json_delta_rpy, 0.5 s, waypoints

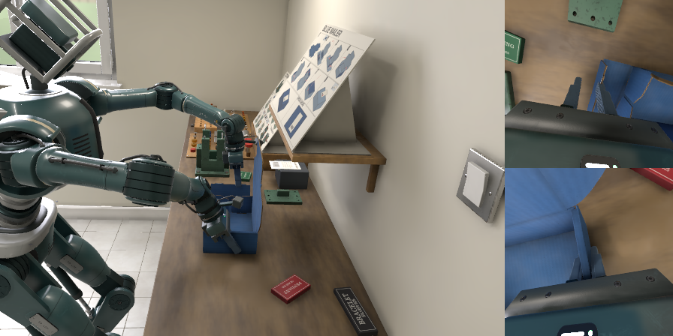R 531 -136 821, 54 -5 -84, -10 -100 -1, 9. L 572 187 872, 14 -1 -99, -10 -100 0, 28. Base. Camera 391 -1093 1487, 16 90 -40, 99 -15 7

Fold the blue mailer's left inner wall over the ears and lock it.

{"right": {"position": {"x": 0.0, "y": -1.5, "z": -13.9}, "rotation": {"roll": -0.4, "pitch": -1.6, "yaw": 0.1}, "grip": 0.05}, "left": {"position": {"x": -7.4, "y": -49.5, "z": 20.0}, "rotation": {"roll": -1.2, "pitch": -19.6, "yaw": 0.5}, "grip": 0.51}, "base": {"forward": -0.1, "left": 0.2, "turn_left": 0.0}}
